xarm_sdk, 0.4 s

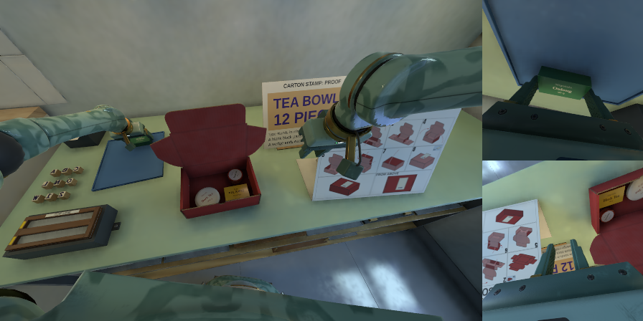R 432 -140 238, 32 6 -95, -21 98 -1, 30. L 634 518 26, 43 15 -89, -35 94 -1, 85. Base. Head 6 52. Camera 151 8 540, 62 6 -78, 10 -100 0
right.set_servo_cartesian([431.5, -139.6, 238.4, -179.3, 18.8, -167.8])
right.set_gripper_position(235)
left.set_servo_cartesian([634.0, 517.6, 26.2, -179.4, 27.2, -159.1])
left.set_gripper_position(654)
base.move(0.0, 0.0, 0.0)
head.move(5.7, 51.6)

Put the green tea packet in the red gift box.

right.set_servo_cartesian([431.6, -139.5, 238.4, -179.3, 18.7, -167.8])
left.set_servo_cartesian([632.6, 517.4, 37.5, -179.4, 27.1, -159.1])
left.set_gripper_position(602)
base.move(0.1, 0.1, 0.0)
head.move(5.6, 51.6)
